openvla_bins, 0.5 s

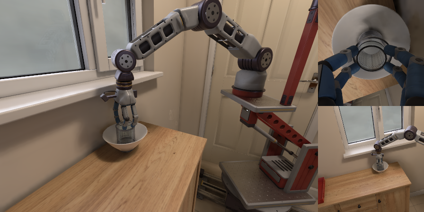R -142 69 608, -6 92 38, -62 -33 71, 44, tips 19 -29 146, 18 31 146, -18 32 146, -18 -30 146. Camera 1213, 1 -94 -35

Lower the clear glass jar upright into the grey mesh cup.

128 128 128 128 128 128 102 128 124 128 128 130 128 128 130 128 128 125 128
